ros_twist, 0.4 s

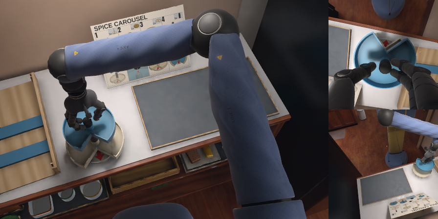R 728 184 223, 0 0 -100, -30 95 0, 37, tips 0 -30 177, 15 29 179, -15 29 178. Base. Camera 74 -7 1339, 50 -7 -86, -15 -99 0

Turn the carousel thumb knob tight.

twist: {linear: {x: 0.007, y: 0.005, z: -0.001}, angular: {x: 0.00, y: -0.01, z: 1.90}}
gripper: {position: 0.037}
thumb: {thumb_x: 0.000, thumb_y: 0.000, thumb_z: 0.000}
index: {index_x: 0.000, index_y: 0.000, index_z: 0.000}
middle: {middle_x: 0.000, middle_y: 0.000, middle_z: 0.000}
cmd_vel: {linear: {x: 0.000, y: 0.000}, angular: {z: 0.000}}
